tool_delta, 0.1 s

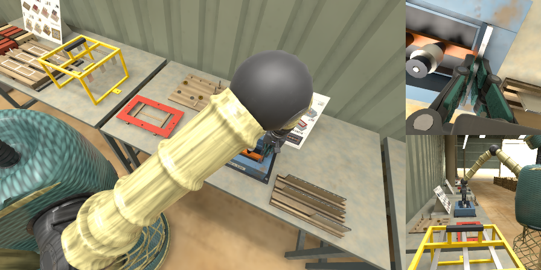R 343 764 450, 0 100 0, 90 0 -44, 8. Base. Camera 863, 4 82 57, 100 -5 0

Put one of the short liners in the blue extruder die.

R499500502500500500510
